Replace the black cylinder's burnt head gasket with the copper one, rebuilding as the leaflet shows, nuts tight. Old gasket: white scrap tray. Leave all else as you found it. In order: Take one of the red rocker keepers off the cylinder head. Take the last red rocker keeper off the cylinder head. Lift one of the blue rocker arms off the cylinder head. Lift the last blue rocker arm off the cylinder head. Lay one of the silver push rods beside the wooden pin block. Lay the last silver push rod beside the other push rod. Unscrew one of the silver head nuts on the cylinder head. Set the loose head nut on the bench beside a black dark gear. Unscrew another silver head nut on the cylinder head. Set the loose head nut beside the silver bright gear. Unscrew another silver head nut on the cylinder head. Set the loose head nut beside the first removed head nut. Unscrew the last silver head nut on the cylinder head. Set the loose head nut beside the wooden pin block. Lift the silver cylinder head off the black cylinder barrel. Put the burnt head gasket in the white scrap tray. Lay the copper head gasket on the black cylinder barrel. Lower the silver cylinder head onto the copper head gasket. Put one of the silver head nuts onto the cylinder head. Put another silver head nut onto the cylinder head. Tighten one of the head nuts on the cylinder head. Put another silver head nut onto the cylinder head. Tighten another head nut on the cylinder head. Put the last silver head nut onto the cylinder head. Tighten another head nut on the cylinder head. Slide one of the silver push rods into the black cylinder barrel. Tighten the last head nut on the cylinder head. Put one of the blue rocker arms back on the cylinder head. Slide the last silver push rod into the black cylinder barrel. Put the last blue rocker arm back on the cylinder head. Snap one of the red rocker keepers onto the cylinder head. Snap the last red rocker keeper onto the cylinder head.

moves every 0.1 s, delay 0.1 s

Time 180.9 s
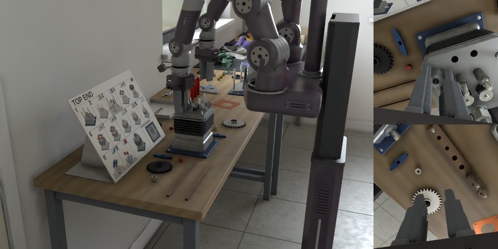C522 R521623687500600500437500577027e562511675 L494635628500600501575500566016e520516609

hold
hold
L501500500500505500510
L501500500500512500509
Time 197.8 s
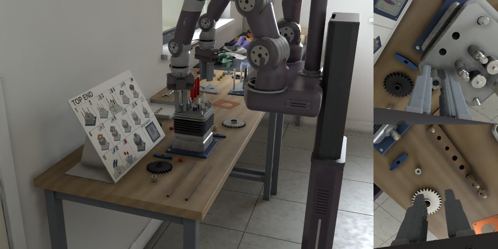C522 R521624687500600500436500577027e562511675 L494635628500600500598500522017e521517608

L501500500499467500500
hold
hold
hold
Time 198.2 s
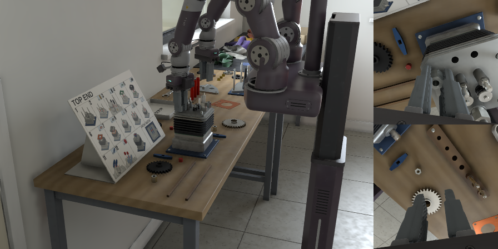C522 R521624687500600500436500577027e562511675 L494635628500600500575500567017e521517608

L501500500500504500510
L501500500500511500508
L501500500500530500500
L501499500500548500500
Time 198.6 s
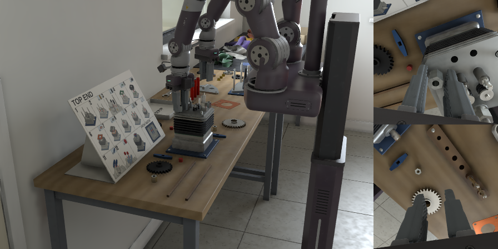C522 R521624687500600500436500577027e562511675 L494636628500600500579500561025e521517608

L501499499500555500500
L501499499501556500500
L501499499501556500500
L501499499500557500500
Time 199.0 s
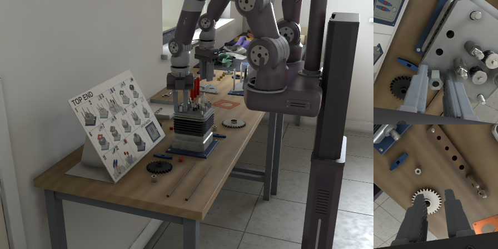C522 R521624687500600500436500577027e562511675 L494636628500600500599500487025e521517608

L501499500500557500500
L501499500500557499500
L501499500500557499500
L501500499501556500500
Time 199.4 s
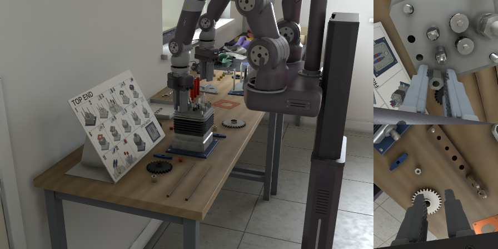C522 R521624687500600500436500577027e562511675 L494635628500600500555500416025e521517608

L500500499501556500500
L501499499500557500500
L501499500500557500500
L501499500500556500500
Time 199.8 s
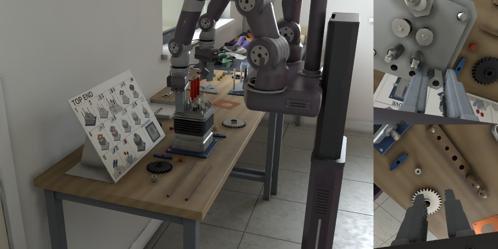C522 R521624687500600500436500577027e562511675 L494636628500600500472500404025e521517608

L501499500500556500500
L501499499500557500500
L501500499500557500500
L501500499500556499500
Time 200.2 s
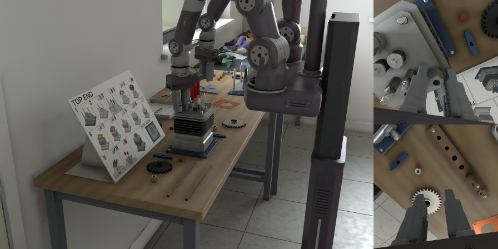C522 R521624687500600500436500577027e562511675 L494635628500600500409500458025e521517608

L501499500500556499500
L500499500501557500500
L500499500501557500500
L501499499500556500500
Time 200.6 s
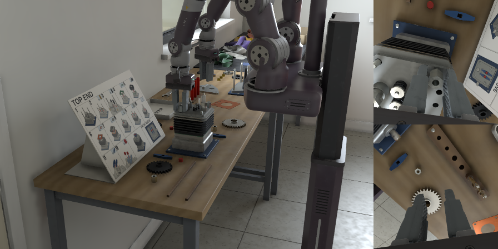C522 R521624687500600500436500577027e562511675 L494636628500600500409500542025e521517608

L501499499500556500500
L501499500501552500476
L501499500501529500500
L500499500500501500500
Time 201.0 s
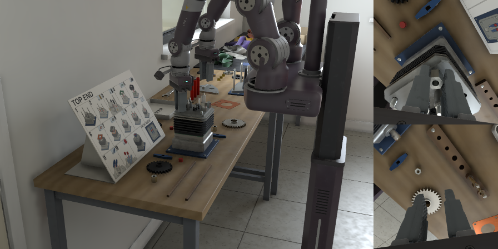C522 R521624687500600500436500577027e562511675 L494635628500600500469500595017e521517608

L500499500500472500500
L500499500500452501500
L500499500499443501500
L501499500499441500500
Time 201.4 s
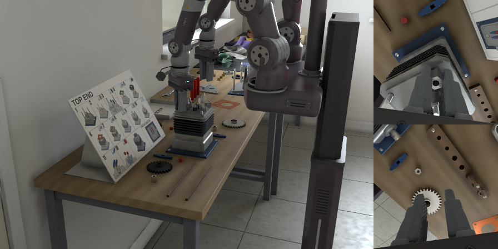C522 R521624687500600500436500577027e562511675 L494635628500600501441500581016e521517608

L501500500499441500500
L501500500499441500500
L501500500498442500500
L501500500498442500500
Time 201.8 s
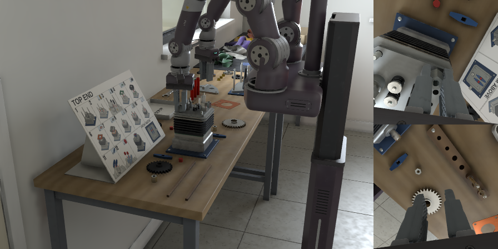C522 R521623687500600500436500577027e562511675 L494635628500600501400500505016e521517608

L501500500499442500500
L501500500499441500500
L501500500499441499500
L501500500499442499500
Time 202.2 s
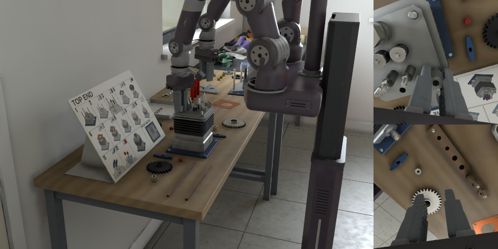C522 R521624687500600500436500577027e562511675 L494635628499600500432500426016e521517608

L501500500499442500500
L501500500499441500500
L501500500499441500500
L501500500499442500500
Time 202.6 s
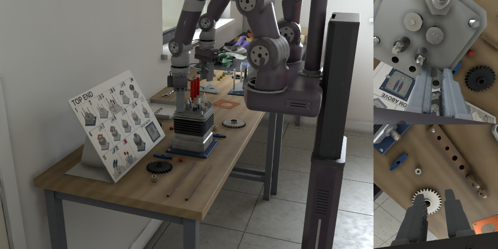C522 R521624687500600500436500577027e562511675 L494635628499600500514500401016e521517608

L501500500499442500500
L501500500500441500500
L501500500500441500500
L501500500499446500500
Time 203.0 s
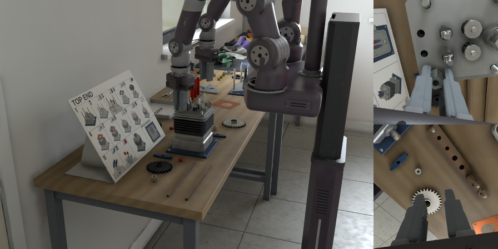C522 R521624687500600500436500577027e562511675 L494635628500600500586501448016e521517608

L501497500500467500500
L501495500500488500500
L501495500500498500500
hold
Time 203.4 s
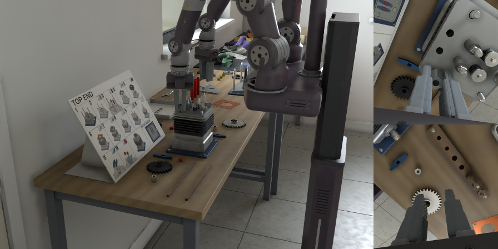C522 R521624687500600500436500577027e562511675 L494634628500600500600500498016e522517608

hold
hold
R501500486 L499491497
R502501472 L496483492500501500500
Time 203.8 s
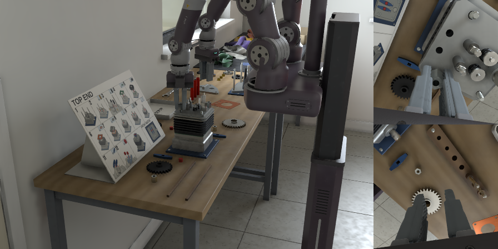C522 R521624686500600500437500577027e562511675 L494634628500600500600500498016e522516607

R502502461 L487485480500503500500
R503503454 L479492467500503500500
R502503450 L474500460500503500500
R502503450 L472506458500503500500
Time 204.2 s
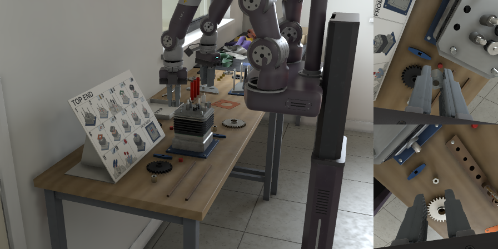C522 R521625669500600501437499577027e562511668 L487629618500600501600500494016e522513601

R503504451 L472511458499503501500
R503503453 L474515459499503501500
R503502461 L476521461499504501500
R503501470 L479527464499505501500
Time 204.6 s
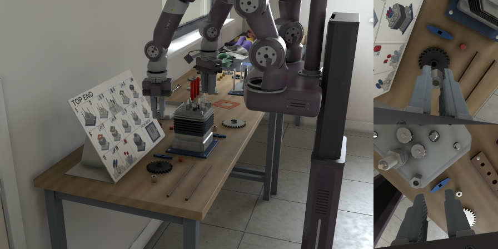C522 R521626648500600501436499577027e560512659 L474634600501600501599500490016e512518592

R501500483 L483534468500507501500
R501500495 L486538471500508501500
L488540471499509501500
L489540471499509501500
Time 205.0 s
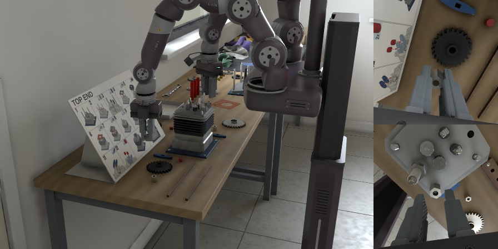C522 R520627642500600501436500577027e560513655 L466650586501600501598499479016e501530584

L490541473500509501500
L491540477500508501500
L494534485499506501500
L498526492499504501500
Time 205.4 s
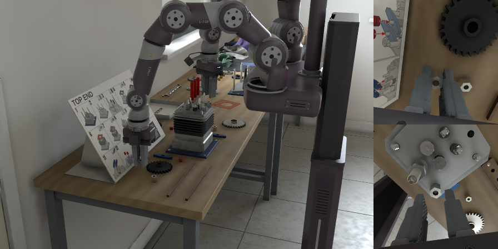C522 R520627642500600500436500577027e560513655 L461667575501600501595500467016e492546577

L500519498
L501514500
L502507501
hold
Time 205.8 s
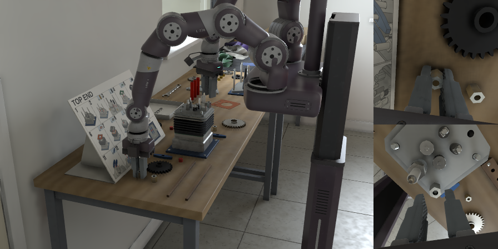C522 R521627642500600500436500577027e560513655 L461675574500600500594500465016e490554575

hold
hold
R500508501 L502502500500500500511
R500516501500501500500 L502500500
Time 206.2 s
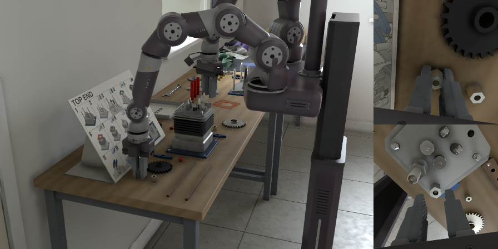C522 R520627642500600500436500577027e559513655 L461675574500600500594500465016e490554575

R501516500 L501488500
R502512500 L500473501500503500500
R503510501 L502466502500517500500
R502508501 L503465503500533500500
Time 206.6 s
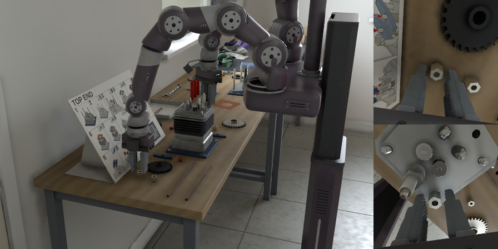C522 R520634642501600500437500578027e556517654 L460668574499600500592501460027e491549575

L503465504500544499500
R501500501500500501473 L503465504500548499540
L503465505500549500540
R502500500500499500500e501500500 L504467506500549500540e510473504
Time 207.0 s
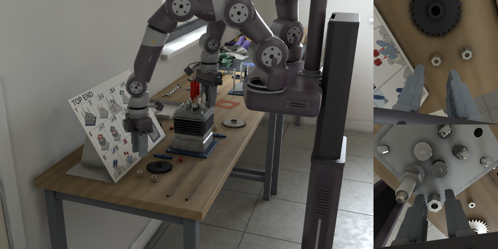C522 R521636642500600500437500578017e554519653 L461653575499600500548500412048e496537576

R501500501500494500500 L505470507500549499527
R501500501500486500500 L504473507500549499500
R501500501500468500500 L504474506500549499500
R501500501499452500500 L504473506500549500500
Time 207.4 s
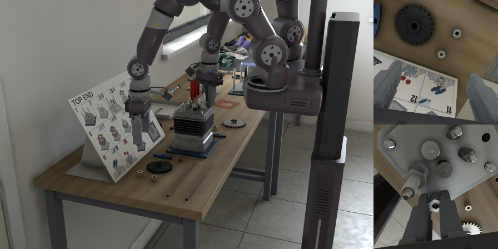C522 R521636642500600500425500567016e554519653 L463640578500600500475500403091e501526578

R501500501499444500500 L505473507501549500500
R501500501499442500500 L505472507500549499500
R501500501499442500500 L504470507500548499500
R501500501499443500500 L504470507500548500500
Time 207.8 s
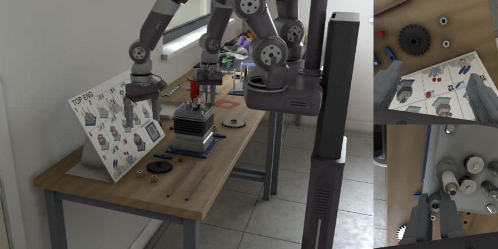C522 R521636642500600501401500490016e554519653 L465628580500600500416500446091e508518580

R501500501499443500500 L504472506500549500500
R501500501499443500500 L504476506500547500500
R501500501499443500500 L503483504501540499500
R501500501500443500500 L502490503500530499500
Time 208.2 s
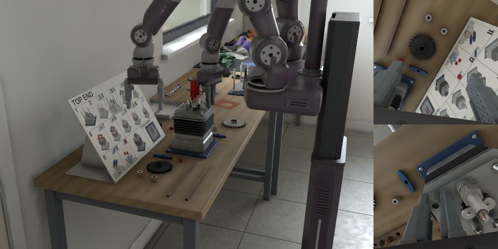C522 R520636642500600500443500418016e554518653 L466617583499600500401499514091e515511581

R501500501500443500500 L501496502500517500500
R501500501500443500500
R501500501500443500500
R501500501500443500500 L501499500
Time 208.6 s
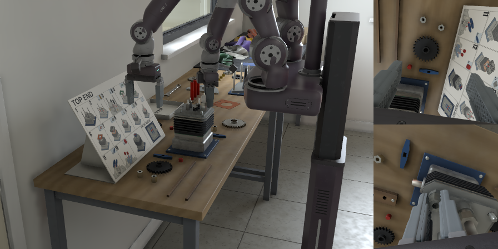C522 R520636642500600500526500403016e554518653 L466616583500600500407500535091e516510581

R501500501500443500500
R501500501500443500500
R501500501500443500500
R501500501500443500500
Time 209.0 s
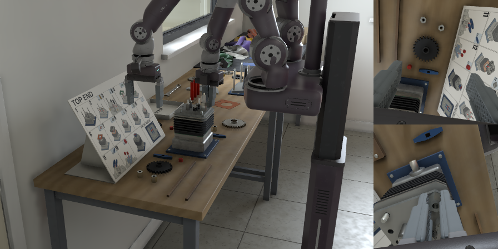C522 R521636642500600500590500457016e554518653 L466616583500600500406500535091e516510581

R501500501500443500500e502503501
R501500501500443500500
R501500501500443500500
R501500501500444500500
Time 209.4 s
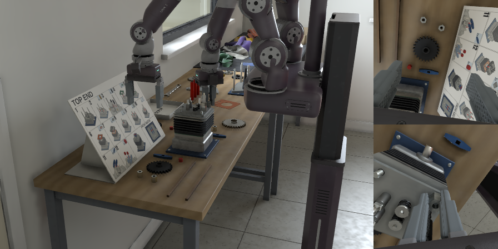C522 R521635642500600500591500541016e555519653 L466616583500600500406500535091e516511581

R501500501500444500500
R501500501500443500500
R501501501500443500500
R501501501500447500500
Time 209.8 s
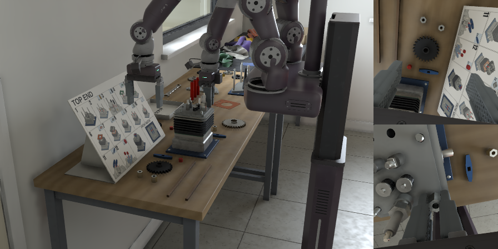C522 R521635642500600500528500596016e555518653 L466616583500600500406500535091e516511581

R501501501500467500500
hold
R501501501500498500500
hold
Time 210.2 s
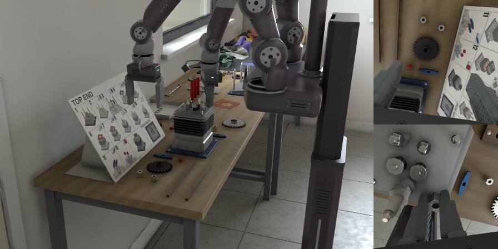C522 R521635642500600500488500599016e555518653 L466616583500600500406500535091e516511581

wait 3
L501499501
L502499502
hold
hold
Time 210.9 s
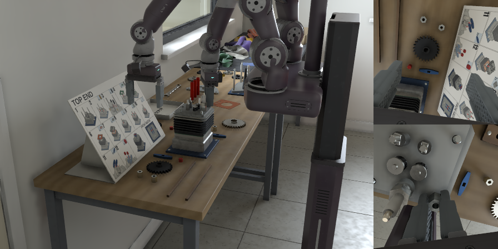C522 R521635642500600500488500599016e555518653 L467616583500600500406500535091e517510581

hold
R501501501500505500510
R501501501500512500509
R501501501500530500500
R501499501500548500500
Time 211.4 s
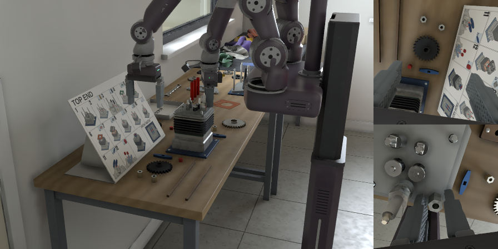C522 R521636642500600500496500600025e554519653 L466616583500600500406500535091e517510581

R501499501500555500500
R502499500500556500500
R502499500500557500500
R501499501500557500500
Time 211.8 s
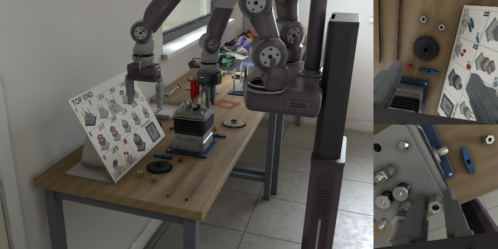C522 R520636642500600500567500574025e554518653 L466616583500600500406500535091e517510581

R501500501500556500500
R501500500500556500500
R501499500500557500500
R501499500500557500500
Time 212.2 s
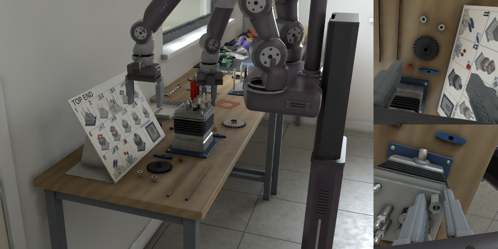C522 R520636642500600500600500497025e554518653 L466616583500600500406500535091e517510581

R501499501500556500500e502502501 Le500499500
R501499501500556499500
R502499500500557499500
R501500500500557500500
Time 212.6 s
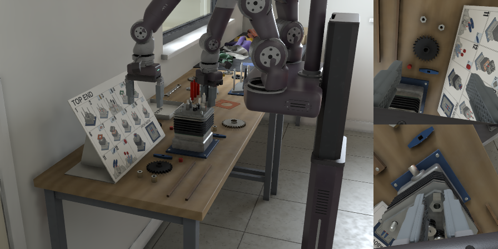C522 R520636642500600500563500422025e554519653 L466616583500600500406500535091e517510581

R501500501500557500500
R502499501500556500500
R502499500500556500500
R501499500500557500500
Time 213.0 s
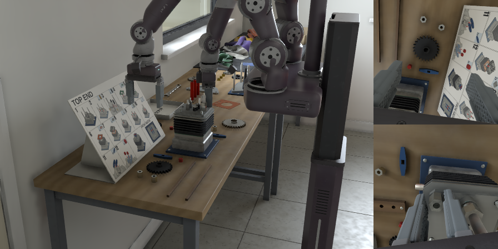C522 R520636642500600500482500402025e554519653 L466616583500600500406500535091e517510581

R501499501500557500500
R501499501500556500500
R501500500500556500500
R501500500500557500500
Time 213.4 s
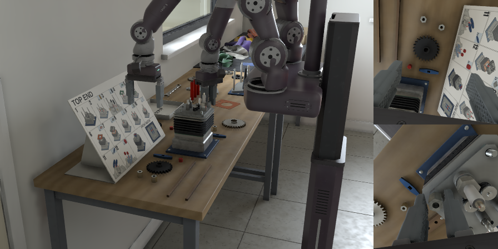C522 R520636642500600500414500449025e554518653 L466616583500600500406500535091e517510581

R501499500500557500500
R502499501500552500488e503502501 Le500499500
R502499501500529500500
R500499500500501501500
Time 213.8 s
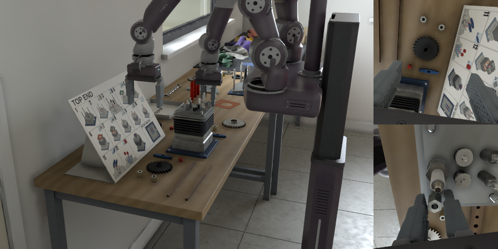C522 R521636642501600500405501530017e554519653 L466616583500600500406500535091e516510581

R500499500500472501500
R500499500500452501496
R500499500500445501500 L501499500
R501499500500443501500
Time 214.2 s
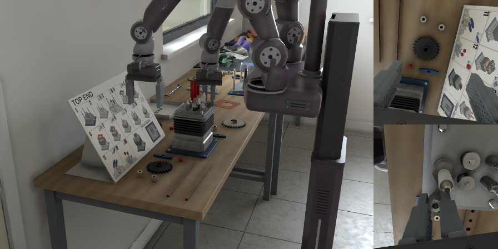C522 R521636642500600500400500499016e554519653 L466616583500600500406500535091e516510581

R501499500500443501500
R501499500500444500500
R501499501500444500500
R501499501500443500500
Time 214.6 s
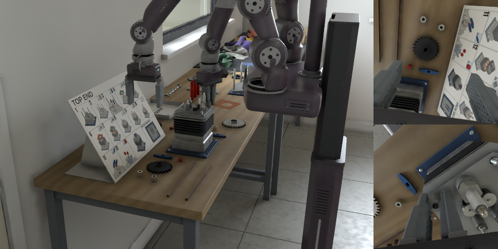C522 R520636642500600500436500423016e554519653 L466616583500600500406500535091e516510581

R501499501499443500500
R502500501499443500500
R502500501500444500500
R502500501500444500500
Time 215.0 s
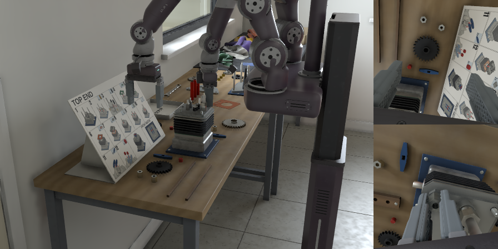C522 R520636642500600500517500401016e554519653 L466616583500600500406500535091e516510581

R501500502500443500500
R501500502500443500500
R501500502500444500500
R501500502499444500500
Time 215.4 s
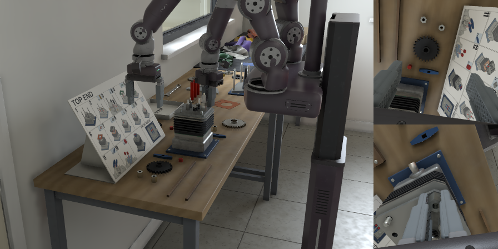C522 R520636642500600500586500448016e554518653 L466616583500600500406500535091e516510581

R501500502499443500500
R501500502500443500500
R500500502500443500500
R500500502500443500500
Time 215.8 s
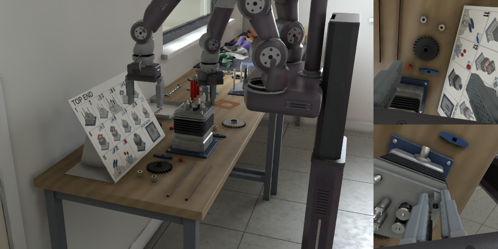C522 R521636642500600500595500531016e554518653 L466616583500600500406500535091e516510581

R500500502500444501500
R500500502500444500500
R500500502500443500500
R500500502500447500500
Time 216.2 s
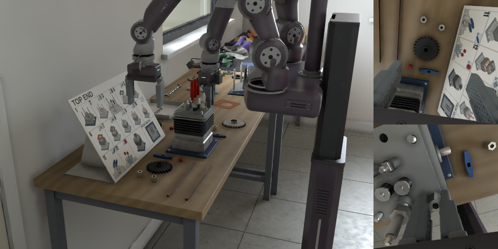C522 R521636642500600500539500592016e554518653 L467616583500600500406500535091e516510581

R500500501499467500500
hold
hold
R500500501500500500500
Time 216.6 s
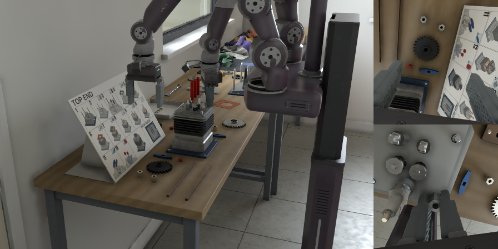C522 R521636642500600500488500599016e554518653 L466615583500600500406500535091e516510581

hold
hold
R500500501500505500510e503503501 Le500499500
R500500501500512500508
R500500501500529500500
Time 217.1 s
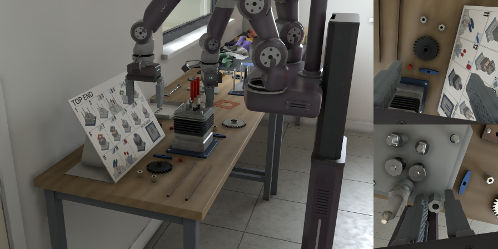C522 R520636642500600500493500600026e554519653 L466616583500600500406500535091e516510581

R501499501500547500500
R502499500500555500500
R502499500501557500500
R501500501501557500500
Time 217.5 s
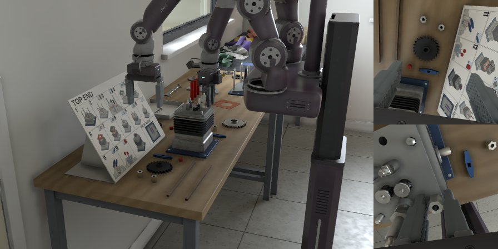C522 R520636642500600500559500581024e554519653 L466616583500600500406500535091e516510581

R501500501500556500500
R501499500500556500500
R501499500500557500500
R502499500500557500500
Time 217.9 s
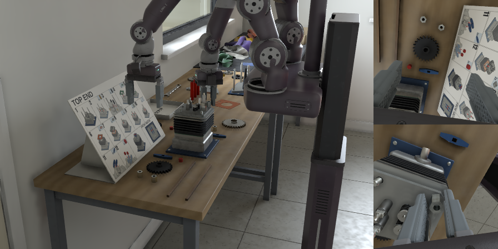C522 R520636642500600500600500508024e554519653 L466616583500600500406500535091e516510581

R502499501500557500500
R501499501500556500500
R501500501500556500500
R501500500500557500500
